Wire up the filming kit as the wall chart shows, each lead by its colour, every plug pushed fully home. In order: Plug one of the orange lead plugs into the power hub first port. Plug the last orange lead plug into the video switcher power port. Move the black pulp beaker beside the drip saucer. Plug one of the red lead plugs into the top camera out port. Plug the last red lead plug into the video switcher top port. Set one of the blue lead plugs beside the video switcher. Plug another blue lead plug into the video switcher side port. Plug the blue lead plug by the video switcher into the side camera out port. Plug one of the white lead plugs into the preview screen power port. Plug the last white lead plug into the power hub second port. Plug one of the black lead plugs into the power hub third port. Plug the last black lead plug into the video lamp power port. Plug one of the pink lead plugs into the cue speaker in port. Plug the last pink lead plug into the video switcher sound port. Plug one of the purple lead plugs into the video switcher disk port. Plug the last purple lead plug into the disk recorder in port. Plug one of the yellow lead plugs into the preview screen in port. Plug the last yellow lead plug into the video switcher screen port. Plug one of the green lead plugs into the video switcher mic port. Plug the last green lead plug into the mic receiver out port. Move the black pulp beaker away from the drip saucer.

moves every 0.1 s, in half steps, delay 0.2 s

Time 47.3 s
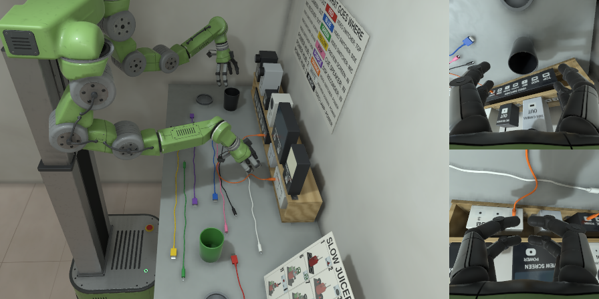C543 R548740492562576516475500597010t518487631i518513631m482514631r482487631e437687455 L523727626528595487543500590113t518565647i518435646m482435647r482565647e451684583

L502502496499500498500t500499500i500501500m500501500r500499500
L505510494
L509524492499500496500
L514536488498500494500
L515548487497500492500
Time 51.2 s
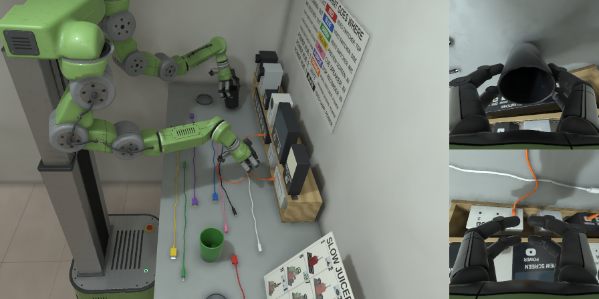C543 R548740492562576516475500597010t518487631i518513631m482514631r482487631e437687455 L529747622534593484543500590066t519544646i518462639m482465638r482541640e450692581

L465474449e468520464
Re504492502 L467496445e471526464
L477510455
L486514469
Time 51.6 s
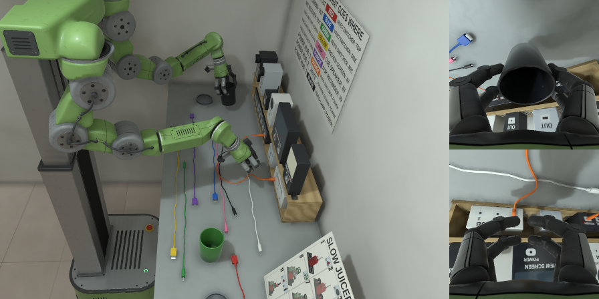C543 R548740492562576516475500597010t518487631i518513631m482514631r482487631e437687455 L523739615534593485543499590066t519544646i518462639m482465638r482541640e445694575

L491510480
hold
hold
L497498499
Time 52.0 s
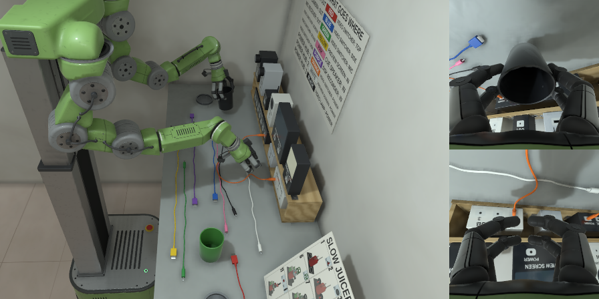C543 R548740492562576516475500597010t518487631i518513631m482514631r482487631e437686455 L520742609534593484543500590066t519544646i518462639m482465638r482541640e440697571

hold
hold
L498498497
B496499500
B484498500
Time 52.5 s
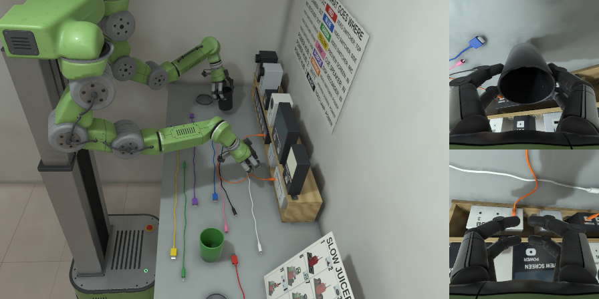C543 R548740492562576516475500597010t518487631i518513631m482514631r482487631e437686455 L520742609534593484543500590066t519544646i518462639m482465638r482541640e440697571

B468496499
B456494499
B453493499
B459494499
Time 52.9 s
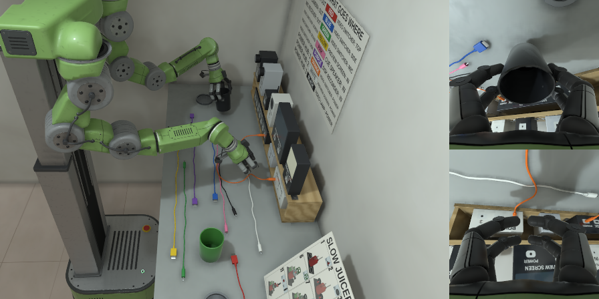C543 R544741491562577516475500597010t518487631i518513631m482514631r482487631e430686454 L516744608533593484543501590066t519544646i518462639m482465638r482541640e434698569

B472496499
hold
hold
Li500522493m500516497r500475494
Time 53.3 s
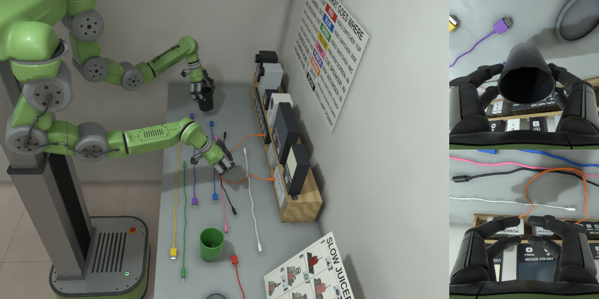C543 R522738485563576516476500597010t518487631i518513631m482514631r482487631e413686450 L495741602535592484544499590066t519544646i518462639m482465638r482541640e417698565

hold
hold
hold
hold
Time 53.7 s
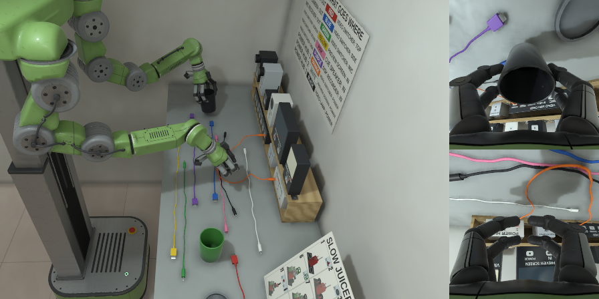C543 R527741486562577516476500597010t518487631i518513631m482514631r482487631e414686450 L500744604533593483544500590066t519544646i518462639m482465638r482540640e418697565

hold
hold
hold
L492496503
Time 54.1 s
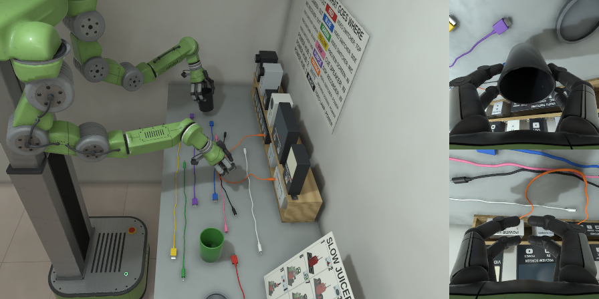C543 R524740486563576516476500597010t518487631i518513631m482514631r482487631e413686450 L496742603534593484544500590066t519544646i518461639m482465638r482540640e417698565

L474490508
L454484517
L439480527
L427482535
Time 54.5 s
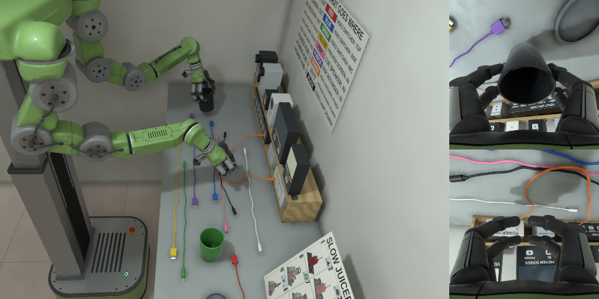C543 R526740486562577516476500597010t518487631i518513631m482514631r482487631e413686450 L496742604534593484544500590066t519544646i518461639m482465638r482540640e416698565

L421490540r500476495
L422502539
L429516534
L446528524
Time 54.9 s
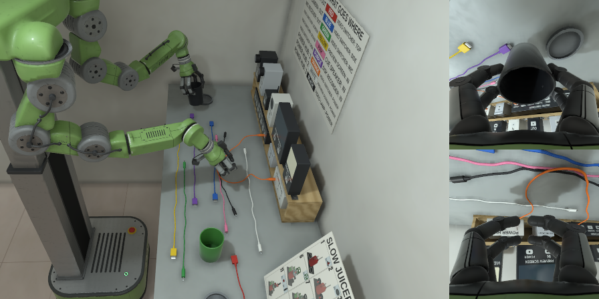C543 R525740486563576516476500597010t518487631i518513631m482514631r482487631e413686450 L481739611534592484544500590066t519544646i518462639m482465638r482540641e410698565

L466534514
L483530504
L494518502
L497508499
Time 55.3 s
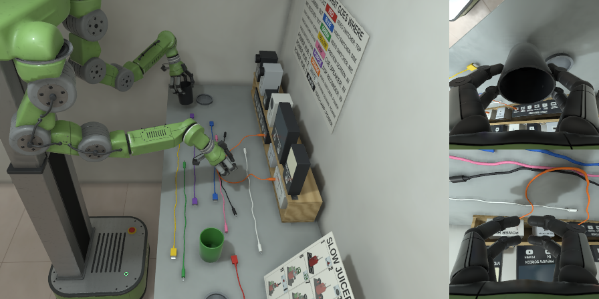C543 R525740486563576516476500597010t518487631i518513631m482514631r482487631e413686450 L470744617534592483544500590066t519544646i518462639m482465638r482540641e405700565

hold
hold
hold
hold
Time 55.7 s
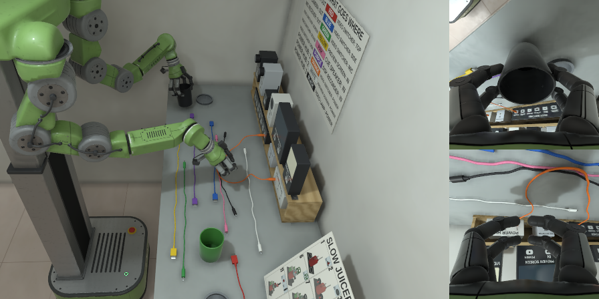C543 R525740486563576516476500597010t518487631i518513631m482514631r482487631e413686450 L469747618534593484544500590066t519544646i518462639m482465638r482540641e405701565

hold
L498498497
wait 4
L497502499
L497504499
L499506498
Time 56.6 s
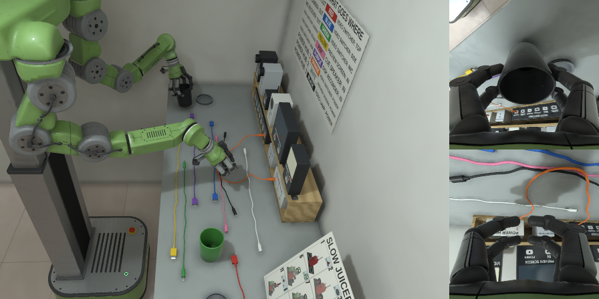C543 R525740486563576516476500597010t518487631i518513631m482514631r482487631e413686450 L469748617534593484544500590066t519544646i518462639m482465638r482540641e405701565

L499504498t500483497i501523492m501516497
L498504497
L498504497
L498504497
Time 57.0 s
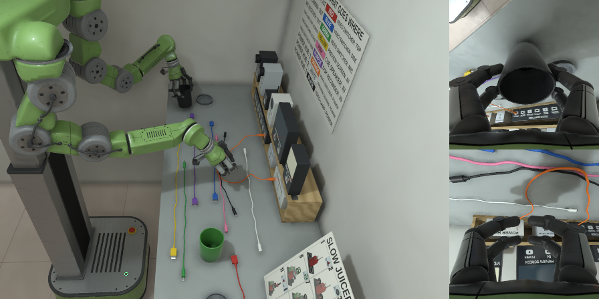C543 R525740486563576516476500597010t518487631i518513631m482514631r482487631e413686450 L469749618534593483544500590066t519544646i518462639m482465638r482540641e405701565

L499504498
L499504498
L497504499
L497504499
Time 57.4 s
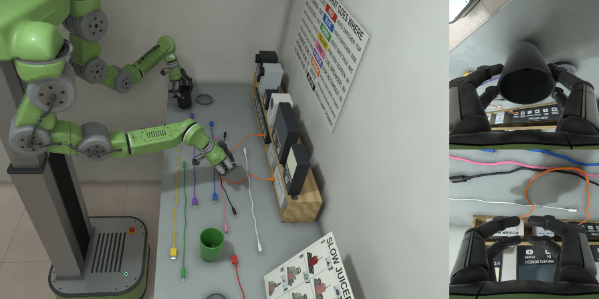C543 R525740486563576516476500597010t518487631i518513631m482514631r482487631e413686450 L469750617534593484544500590066t519544646i518461638m482465638r482540641e405702564

hold
hold
L497498499
hold
hold
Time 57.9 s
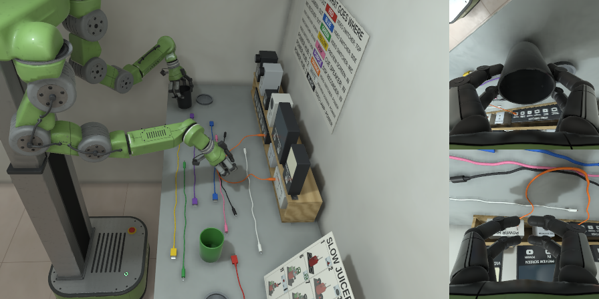C543 R525740486563576516476500597010t518487631i518513631m482514631r482487631e413686450 L469750618534593484544500590066t519544646i518461638m482465638r482540641e405702565

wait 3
L499498498
Li501523493m501516498r501476494
Lt500488499i501516496m501511499r500483497
Lt500497500i500505500m500504500r500495500
Lt500501500i500500501m500500501r500501501
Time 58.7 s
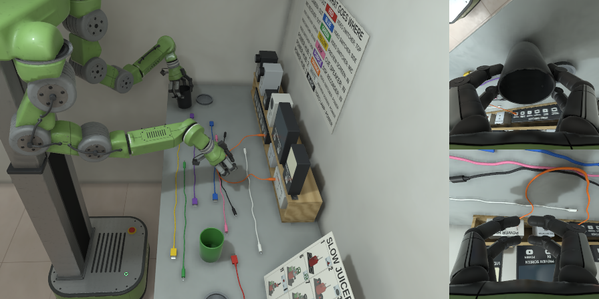C543 R525740486563576516476500597010t518487631i518513631m482514631r482487631e413686450 L469750618534593484544500590066t519544646i518461638m482465638r482540641e405702565

Lt500501500i500499502m500499502r500501502
Lt500502500i500499503m500499503r500501503
Lt500502500i500498504m500499504r500502504
Lt500507501i500492507m500492507r500508504
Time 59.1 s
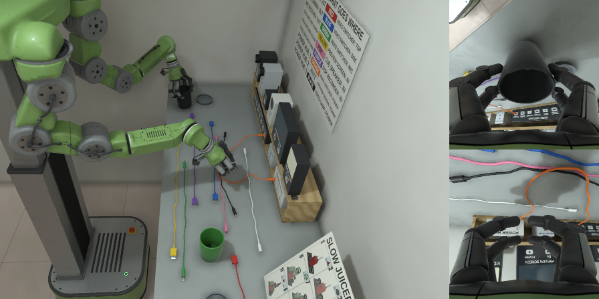C543 R525740486563576516476500597010t518487631i518513631m482514631r482487631e413686450 L469750618534593484544500590071t519546646i518459640m482462640r482543643e405702565

Lt500514501i500483505m500481506r500515502
Lt500514501m500482503
Lt500508500
Lt500501499
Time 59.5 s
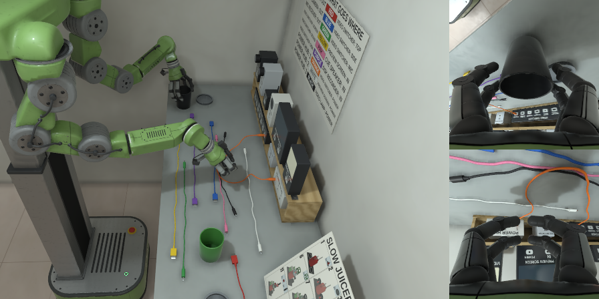C543 R525740486563576516476500597010t518487631i518513631m482514631r482487631e413686450 L469750618534593484544500590094t519557647i518446647m482449647r482554647e405702565

hold
Lt499497500
hold
Lt500499500
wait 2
R497488502499500503500t500497500i500503500m500503500r500497500 L496490498
R497472507499500506500t500492500i500508500m500507500r500492500e509496506 L497478495500496500500
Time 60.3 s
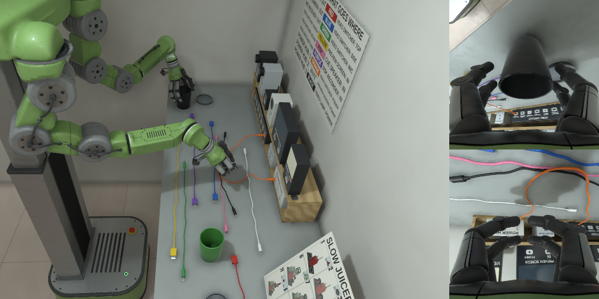C543 R525740486563576516476500597010t518487631i518513631m482514631r482487631e413686450 L469750618534593484544500590101t519559647i518441647m482442647r482558647e405702565

R500448517498500508500e520498511 L504456488500488500500
R498428526497500514500e534492518 L514438478500480500500
R500414532495500518500e546478524 L527434469499474498500e500488490
R501412530495498518500e531484517 L535442462498468497500e500492478
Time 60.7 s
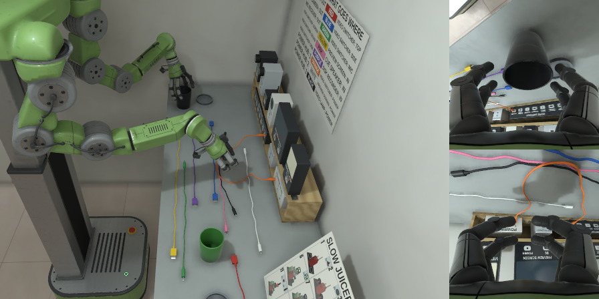C543 R525733489559579515476500597024t518480631i518520631m482519631r482481631e415685451 L470744616535593486538500592101t519559647i518441647m482442647r482558647e404701564

R499422527495498518500e550468527 L538454460498466497500e498498487
R500434522496500515500e546468524 L541458460501464497500t500497500i500502500m500502500r500498500
R499456516498500511500 L541464460501464497500t500491500i500508500m500507500r500492500
R498474508 L539468459499464496500t500488500i500511500m500511500r500488500
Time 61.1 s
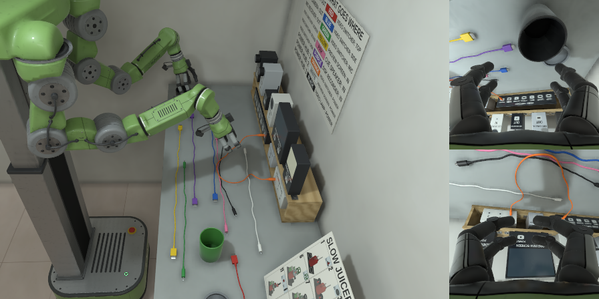C543 R525716495549586512475500597026t518479631i518521631m482520631r482479631e424681456 L478732609539592494515500599101t519559647i518441647m482442647r482558647e404699559

R498484501499500503500 L538470457499466496500i500511500m500511500r500488500
L537472458501466497500t500494500i500511495m500511496r500488494
L539474459499466498500t500496500i500512490m500511491r500488489
L541476460501464497500t500496497i500513485m500512485r500487485
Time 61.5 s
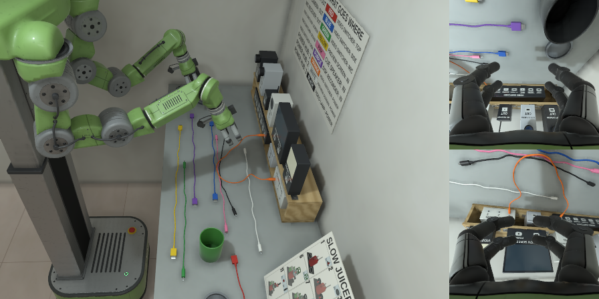C543 R525711497546588512475500597026t518479631i518521631m482520631r482479631e429677458 L487726601541591505489499599078t519547647i518453647m482453647r482546647e405699555

L539476459501464497500t500494493i500511488m500511487r500489489
L539478459501466497500t500492490i500511494m500511493r500490495
L539478459501466497500t500488487i500510498m500511497r500490498
L538480457501464497500t500490491i500505500m500506500r500494500
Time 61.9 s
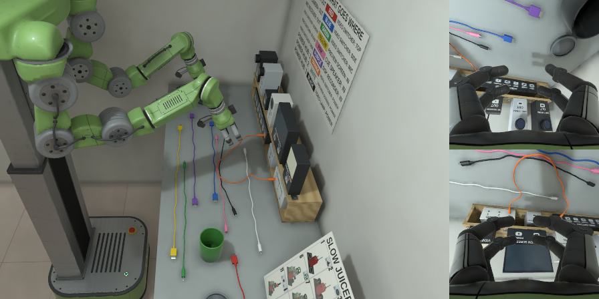C543 R525711497545588512475500597026t518479631i518521631m482520631r482479631e429677458 L495721593539591516463499593054t519540642i518470631m482469632r482530631e408697552

L538480457502464496500t500492495i500505500m500505500r500496500
L538482457502464496500t500494499r500498500
L538482457501464497500t500493500
L538482457501466497500t500496499i500503499m500503499r500497499
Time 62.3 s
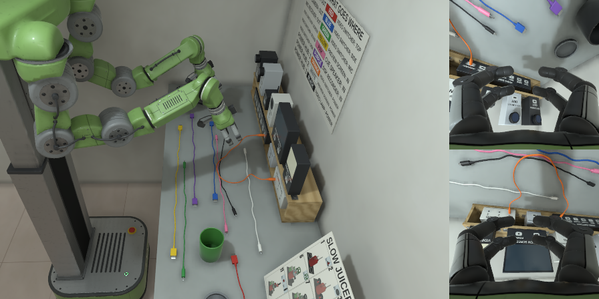C543 R525711497546588512475500597026t518479631i518521631m482520631r482479631e429677458 L504717585535590527440499580034t519528631i518477631m482477631r482522631e414694550

L537484458502466499500t500493496i500510495m500510495r500490495
L533484460503468498500t500500499i500501500m500501500r500499500
L530486465503472498500t500500501i500497501m500497501r500503501
L521490471501478497500
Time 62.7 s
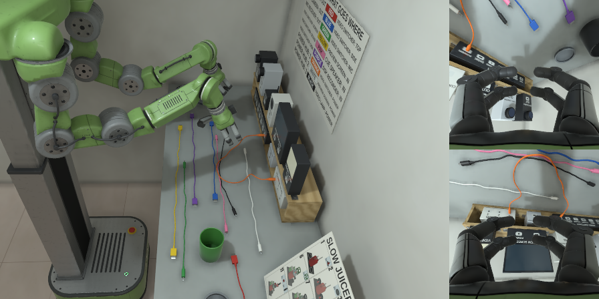C543 R525711497546588512475500597026t518479631i518521631m482520631r482479631e429677458 L512714576528589536422499562020t519520629i518484628m482484628r482516628e423690547

L514492481499486498500
L507494488500492500500
hold
hold
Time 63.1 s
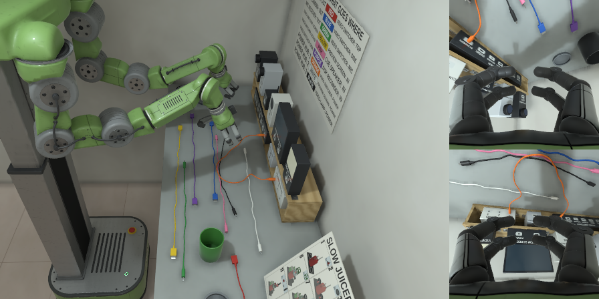C543 R525711497546588512475500597026t518479631i518521631m482520631r482479631e429677458 L517712571523588541413500550026t519521630i518479630m482479630r482521630e430686544

hold
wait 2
L500500500
hold
hold
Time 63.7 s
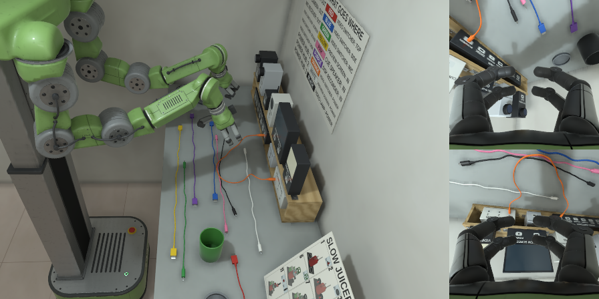C543 R525711497546588512475500597026t518479631i518521631m482520631r482479631e429677458 L517712571523588541413499549026t519521630i518479630m482479630r482521630e431685543

hold
B500499500
B501495500
B502488500
B503482500
R499500491 B503476500
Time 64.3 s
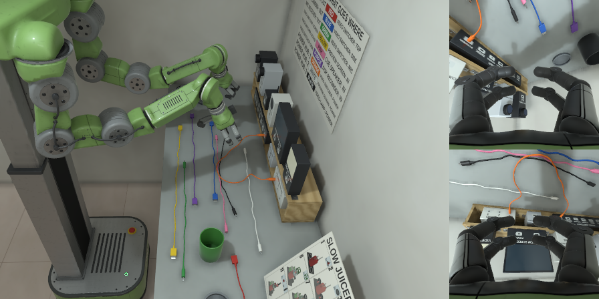C543 R525711497546588512475500597026t518479631i518521631m482520631r482479631e429677458 L517712571523588541413500549026t519521630i518479630m482479630r482521630e431685543

B504470500
B505464500
B506459500
B507454500
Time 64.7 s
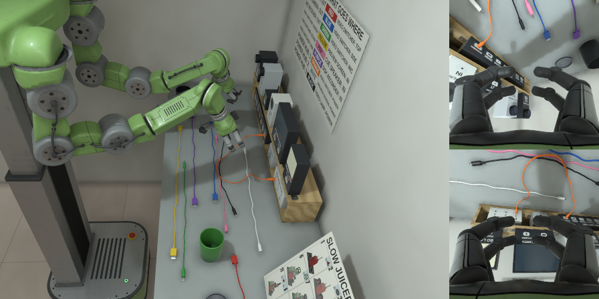C543 R527711487545588512475500597026t518479631i518521631m482521631r482479631e431677448 L519713561523588541413500549026t519521630i518479630m482479630r482521630e433685533

B508449500
B508445500
B508442500
B509438500
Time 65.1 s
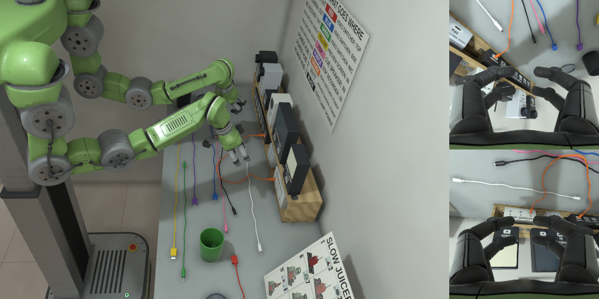C543 R531711468546588511475500597026t518479631i518521631m482521631r482479631e435677429 L524712542523588541413500549026t519521630i518479630m482479630r482521630e438685514

B510435500
B510433500
B510431500
B510430500
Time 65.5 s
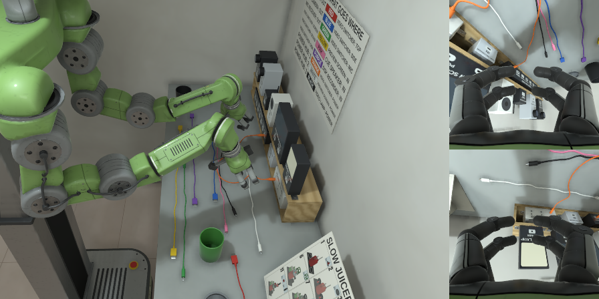C543 R537711442546588512475500597026t518479631i518521631m482521631r482479631e441677404 L529712517523588541413500549026t519521630i518479630m482479630r482521630e443685489

B510430500
B511430499
B511430499
B510431500
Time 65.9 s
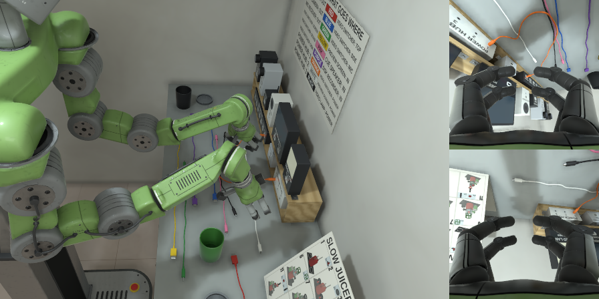C543 R545711409545588512475500597026t518479631i518521631m482521631r482479631e449677367 L537712484523588541413499549026t519521630i518479630m482479630r482521630e452685452

B510432500
B510435500
B509438500
B508441500
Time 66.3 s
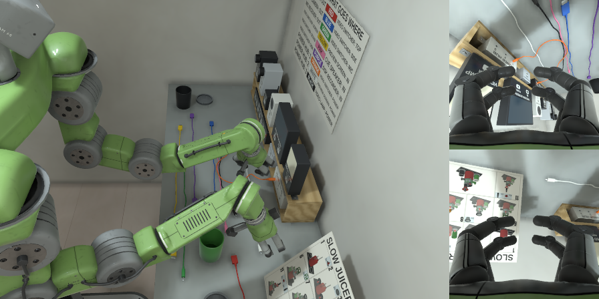C543 R551711384545588512475500597026t518479631i518521631m482520631r482479631e454677345 L543712458523588541413499549026t519521630i518479630m482479630r482521630e457685431

B508444500
B508449500
B507453500
B506458500
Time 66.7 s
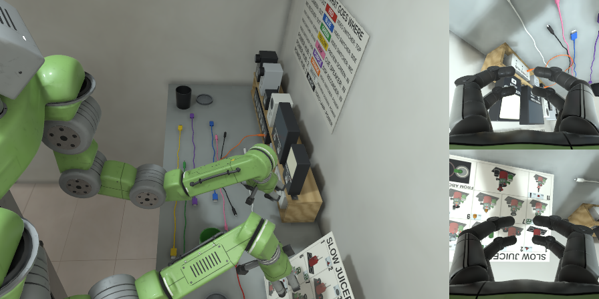C543 R557711356546588512475500597026t518479631i518521631m482520631r482479631e461677315 L549712430523588541413499549026t519521630i518479630m482479630r482521630e463685400

B505463500
B505469500
B504474500
B503480500
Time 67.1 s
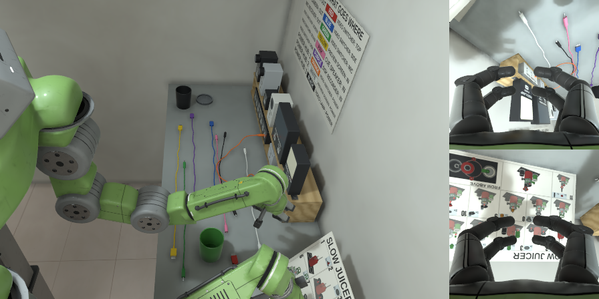C543 R560711340545588512475500597026t518479631i518521631m482520631r482479631e464677302 L553712414523588541413499550026t519521630i518479630m482479630r482521630e466685387

B502486500
B501493500
hold
hold
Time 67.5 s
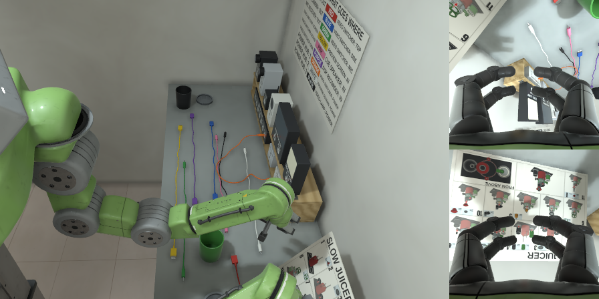C543 R562711331545588512475500597026t518479631i518521631m482520631r482479631e466677293 L555712405523588541413499550026t519521630i518479630m482479630r482521630e468685378

L492506503500496500500
L488512496500492500500
L480524489500484500500
L473534485498478501500
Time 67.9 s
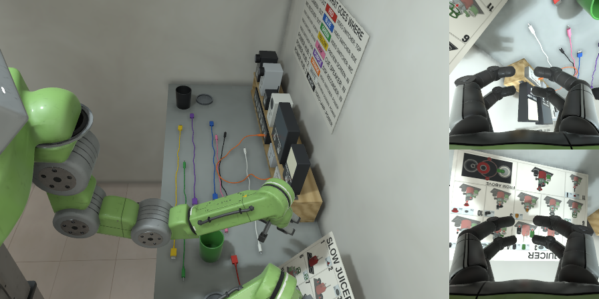C543 R562711332546588512475500597026t518479631i518521631m482521631r482479631e466677293 L554713406522588541413499549026t519521630i518479630m482479630r482521630e468685378

L465546485498472501500
L461550485497468499500
L458554485497466499500
L458554485496466501500
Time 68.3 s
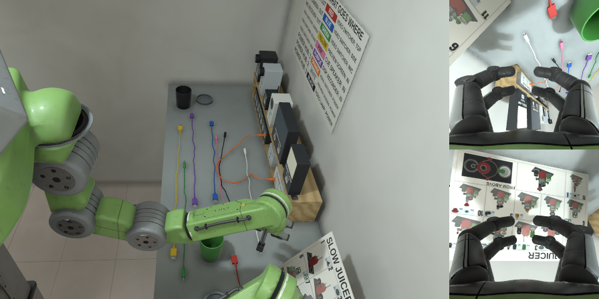C543 R562711331545588512475500597026t518479631i518521631m482521631r482479631e466677293 L549720403516589543406499535026t519521630i518479630m482479630r482521630e465687377

L458554485496466501500
L459552482497468499500
L462550483498468501500
L464546483498470501500
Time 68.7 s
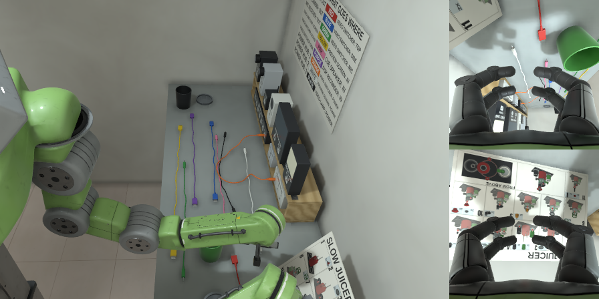C543 R562711331546588512475500597026t518479631i518521631m482521631r482479631e466677293 L540732400505590543401500510026t519521630i518479630m482479630r482521630e461689376

L469540487497476499500
L474532491497482499500
L483520492497486499500
L489510495500492500500
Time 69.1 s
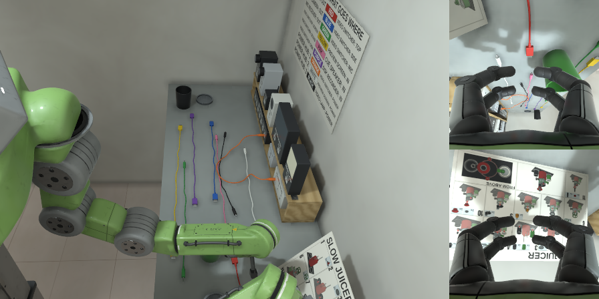C543 R562711331546588512475500597026t518479631i518521631m482521631r482479631e466677293 L532743397495591542401500487026t519521630i518479630m482479630r482521630e458691375

L493504497
hold
hold
hold
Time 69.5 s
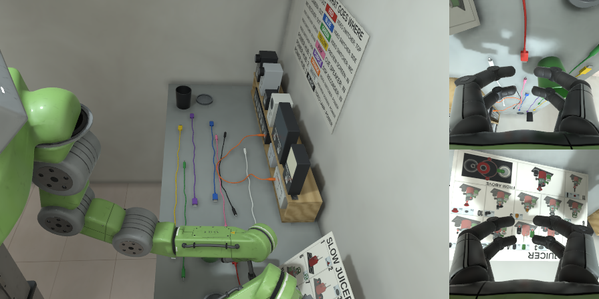C543 R562711331546588512475500597026t518479631i518521631m482521631r482479631e466677293 L530745396493591542402500482026t519521630i518479630m482479630r482521630e458691375

hold
L498502501503498501500
L499506506508498502500
L497514509518500502500
L497524514527500504500
L499532516531498506500
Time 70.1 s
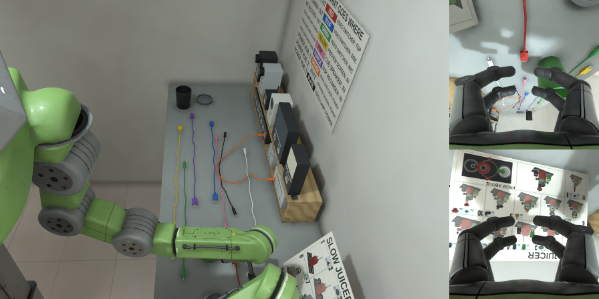C543 R562711331546588512475500597026t518479631i518521631m482521631r482479631e466677293 L530746397491589545402500482026t519521630i518479630m482479630r482521630e459692374

L498538518533498506500
L497542517535498505500
L497544514533500506500
L498544511528500505500
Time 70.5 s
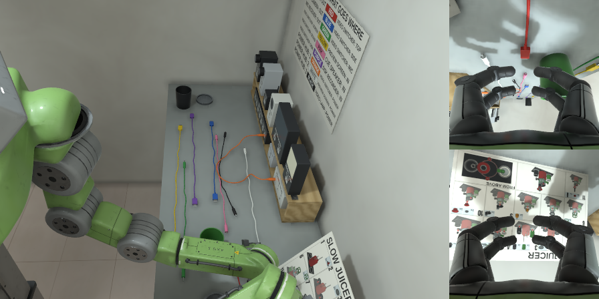C543 R562711331546588512475500597026t518479631i518521631m482521631r482479631e466677293 L530753401487578562402500480026t519521630i518479630m482479630r482521630e462694372

L497542507521500503500t500496500i500502500m500502500r500498500
L498532504513500501500t500494500i500505500m500505500r500495500
L498518501507502500500
L497508499t500502500i500505500m500505500r500495500
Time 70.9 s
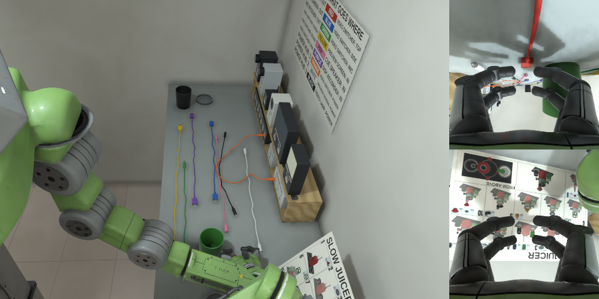C543 R562711331546588512475500597026t518479631i518521631m482521631r482479631e466677293 L530762404484563576402500479025t519520631i518479630m482479630r482521630e469695369

Li500499500m500505500r500495500
Li500499500m500505500r500495500
Lm500505500r500495500
Lm500505500r500495500
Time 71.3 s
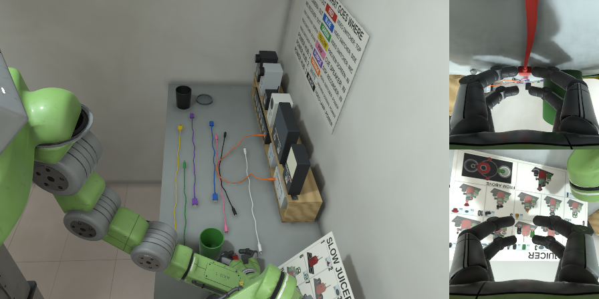C543 R562711331546588512475500597026t518479631i518521631m482520631r482479631e466677293 L530764404484560578402500480019t519519630i518483631m482485630r482515630e470696368

Lm500505500r500495500
Lm500505500r500495500
Lm500505500r500495500
Lt500494499i500506498m500505497r500495497
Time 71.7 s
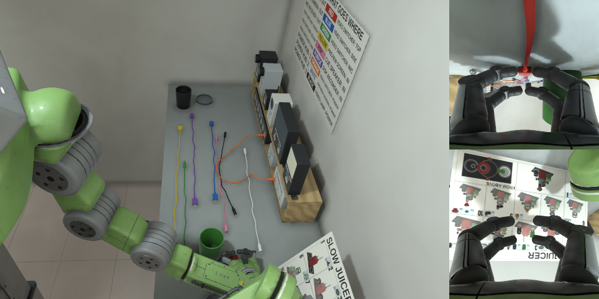C543 R562711331546588512475500597026t518479631i518521631m482521631r482479631e466677293 L530764404484560578402500480020t519519630i518483630m482491630r482509630e470696369

Lt500487495i500517492m500514490r500486490
Lt500482490i500525484m500522482r500478482
Lt500487493i500519489m500518487r500482487
Lt500487493i500520488m500519487
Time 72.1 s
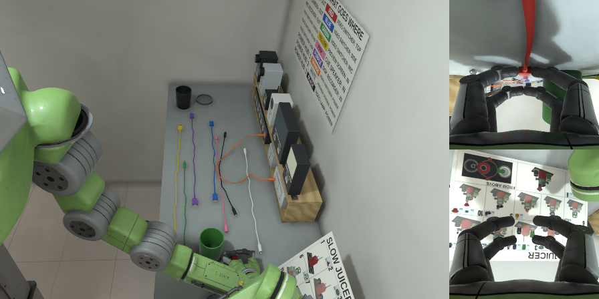C543 R562711331546588512475500597026t518479631i518521631m482521631r482479631e466677293 L530764404484560578402500480014t519516630i518485630m482494630r482506630e470696369

Lt499485491i500522486m500520485r500480485
Lt499484490i500524484m500522483r500478483
Lt500485491i500523485m500520485r500480485
Lt501489494i500518490m500515490r500485490
